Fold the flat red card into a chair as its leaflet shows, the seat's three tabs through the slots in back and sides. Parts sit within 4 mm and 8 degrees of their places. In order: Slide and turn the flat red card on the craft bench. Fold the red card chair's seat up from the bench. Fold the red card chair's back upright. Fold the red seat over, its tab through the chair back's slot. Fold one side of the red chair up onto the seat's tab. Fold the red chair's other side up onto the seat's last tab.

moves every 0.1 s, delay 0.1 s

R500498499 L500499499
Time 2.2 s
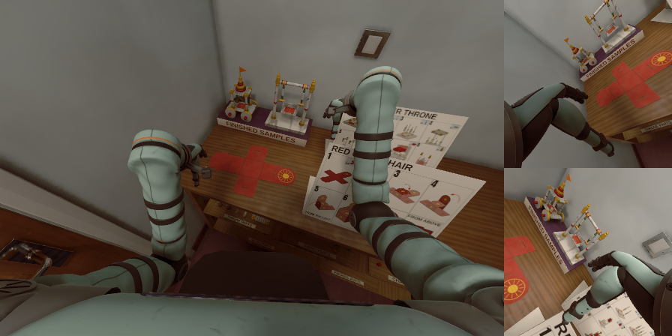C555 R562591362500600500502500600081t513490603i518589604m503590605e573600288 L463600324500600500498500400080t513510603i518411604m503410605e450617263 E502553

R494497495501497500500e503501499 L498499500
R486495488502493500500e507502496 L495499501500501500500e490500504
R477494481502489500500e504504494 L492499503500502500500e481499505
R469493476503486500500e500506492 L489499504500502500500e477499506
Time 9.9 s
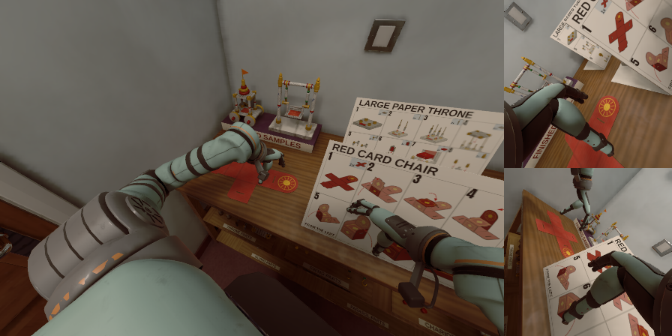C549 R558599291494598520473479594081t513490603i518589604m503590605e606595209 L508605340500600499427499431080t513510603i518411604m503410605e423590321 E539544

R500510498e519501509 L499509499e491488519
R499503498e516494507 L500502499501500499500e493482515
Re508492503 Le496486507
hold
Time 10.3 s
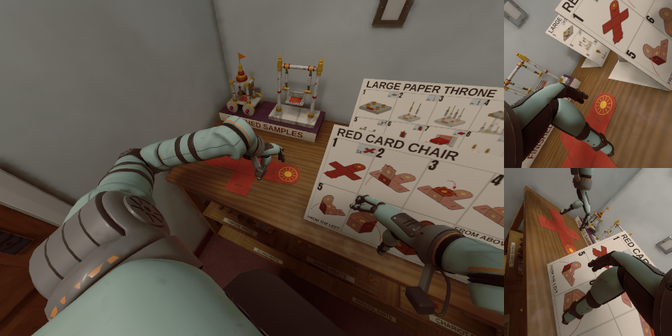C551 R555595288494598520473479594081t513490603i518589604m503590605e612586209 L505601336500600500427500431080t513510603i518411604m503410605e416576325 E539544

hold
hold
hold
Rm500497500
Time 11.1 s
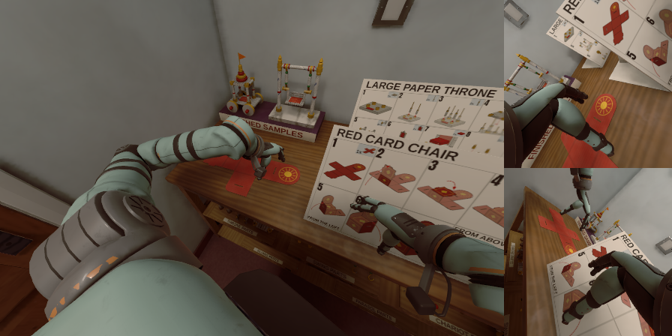C551 R555596288494598520473479594076t513490603i516589604m503567602e612586209 L505601336501600500427500431080t513510603i518411604m503410605e416575325 E539544

Rm501489477
hold
Rm500499495
hold
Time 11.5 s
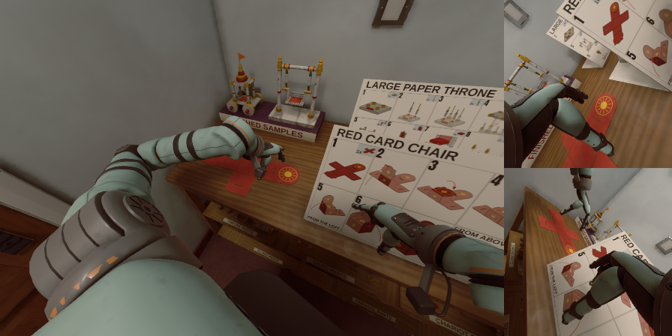C551 R555596288494598520473479594061t513490603i513589604m505537566e612586209 L505601336501600500427500431080t513510603i518411604m503410605e416575325 E539544

Lm500503500
Li498500500m500520498
Li496500500m500543483
Li496500500m501547463
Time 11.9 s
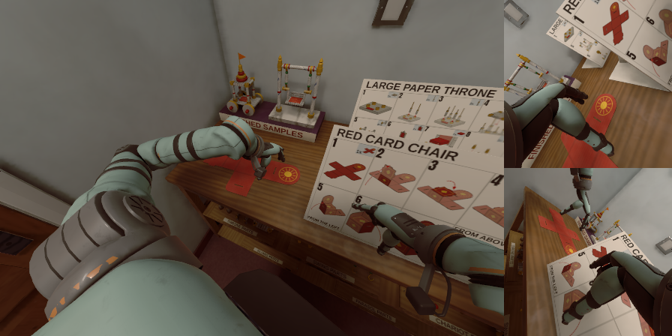C551 R555596288494598520473479594061t513489603i513589604m505537562e612586209 L505601336501600500427500431080t513510603i517411604m503417605e416575325 E539544

Li497500500m502530463
Lm501511477
hold
Lm500501495
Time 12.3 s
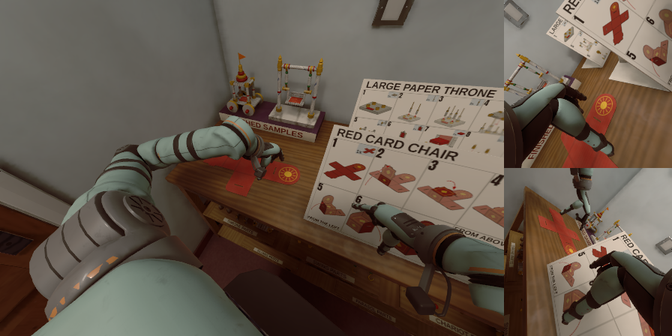C551 R555596288494598520473479594061t513489603i513589604m505537562e612586209 L505601336501600500427500431061t513511603i513411604m505462567e416575325 E539544

Rt500501500i500499500 L499499499
R493502501501499500500t500507501i500494501 L494504507498502501500
R483507503502498500500t500510499i500489496 L488510517496505503500
R472512506503496500500t500512494i500485489 L481516526496507503500
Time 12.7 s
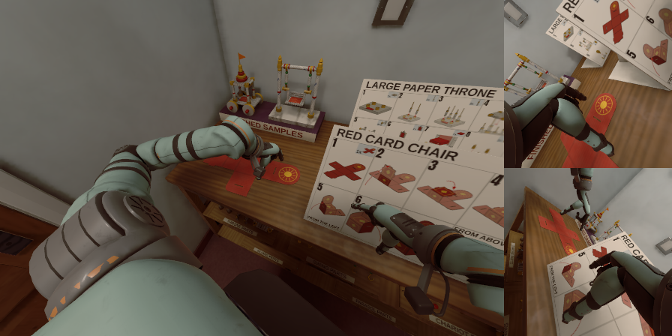C551 R554596288494598520473479594057t513492604i513586604m505537562e611587209 L504602338500600499427499432060t513511603i513411604m505463563e414575325 E539544

R465516508503495501500t500513487i500487487 L474519534497507501500
R461518509503495501500t500510488i500490491 L469518538499507500500e481504482
R459519510504495501500t500511492i500490496 L467516538500506499500e485506483
R459519510504494501500t500510497i500497499 L464513536502504499500e485504484
